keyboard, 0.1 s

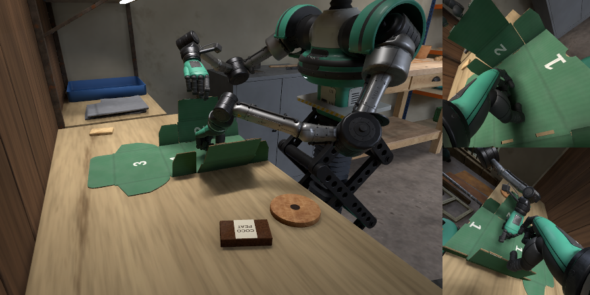R -62 245 944, 5 99 -13, 29 -14 -95, 28, tips 16 18 106, 16 76 108, 6 44 74, -10 40 66, -21 39 60. L -24 404 841, 0 100 -1, 45 0 -89, 25, tips 15 -19 106, 17 -73 106, 6 -44 73, -10 -40 65, -21 -40 58. Base. Camera 1241, 0 40 92, 100 1 0

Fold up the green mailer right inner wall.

R> a1 r1 w3 x1 L> z2
